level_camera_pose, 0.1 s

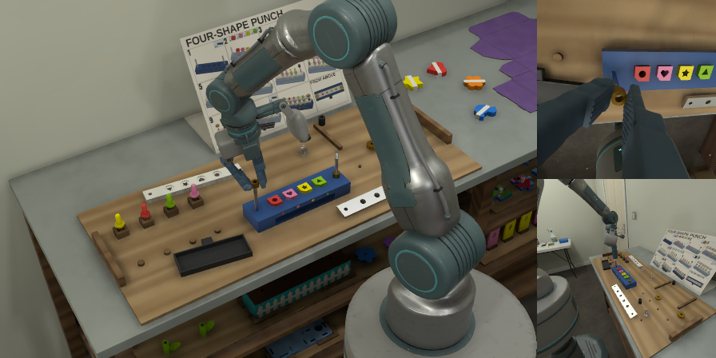R -60 1046 1233, 17 98 4, 95 -18 27, 16. Base. Camera 1174, -2 65 76, 100 4 0
R485762558517598504595482527016 B500500500

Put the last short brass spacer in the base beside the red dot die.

R485762558517598504595482527000
